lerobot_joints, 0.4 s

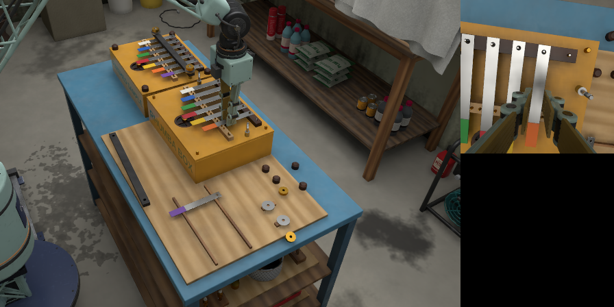R joints 16 36 89 0 55 -15, 826 -225 154, 0 0 -100, 0 -100 0, 20. Torso joints 17. Base. Camera 206 -1215 1072, 39 62 -68, 86 -51 3
{"j1.pos": 15.7, "j2.pos": 35.9, "j3.pos": 89.2, "j4.pos": -0.2, "j5.pos": 55.0, "j6.pos": -15.5, "grip.pos": 11, "t1.pos": 16.9, "forward.pos": 0.0, "left.pos": 0.0, "turn_left.pos": 0.0}

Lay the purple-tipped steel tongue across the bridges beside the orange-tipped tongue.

{"j1.pos": 15.7, "j2.pos": 35.9, "j3.pos": 89.3, "j4.pos": -0.2, "j5.pos": 54.9, "j6.pos": -15.5, "grip.pos": 20, "t1.pos": 16.8, "forward.pos": 0.0, "left.pos": 0.2, "turn_left.pos": 0.0}
